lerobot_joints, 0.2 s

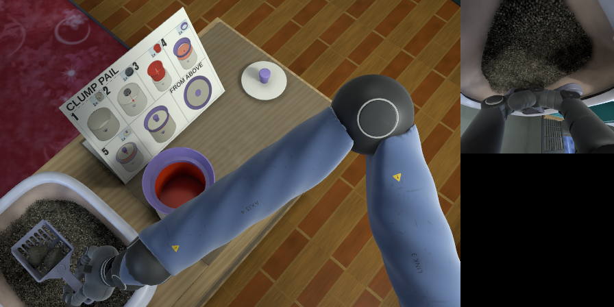R joints 123 19 -120 115 -36 -11 51, 776 149 148, 46 45 -77, -70 71 0, 0, tips 0 -3 165, 15 -24 121, -15 32 178. Torso joints 532. Base. Camera 444 -28 1173, 30 -26 -92, -65 -76 0
{"j1.pos": 122.7, "j2.pos": 18.9, "j3.pos": -119.6, "j4.pos": 115.0, "j5.pos": -35.8, "j6.pos": -10.6, "j7.pos": 51.1, "grip.pos": 0, "thumb_x.pos": 0.0, "thumb_y.pos": -3.3, "thumb_z.pos": 165.2, "index_x.pos": 15.2, "index_y.pos": -24.1, "index_z.pos": 121.0, "middle_x.pos": -15.2, "middle_y.pos": 31.7, "middle_z.pos": 178.2, "t1.pos": 531.6, "forward.pos": 0.0, "left.pos": 0.0, "turn_left.pos": 0.0}

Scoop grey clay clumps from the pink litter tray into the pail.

{"j1.pos": 122.7, "j2.pos": 19.0, "j3.pos": -119.6, "j4.pos": 115.1, "j5.pos": -35.8, "j6.pos": -10.8, "j7.pos": 51.1, "grip.pos": 0, "thumb_x.pos": 0.0, "thumb_y.pos": 2.8, "thumb_z.pos": 162.0, "index_x.pos": 15.2, "index_y.pos": -23.8, "index_z.pos": 121.4, "middle_x.pos": -15.2, "middle_y.pos": 14.2, "middle_z.pos": 172.9, "t1.pos": 531.6, "forward.pos": 0.0, "left.pos": -0.1, "turn_left.pos": 0.0}
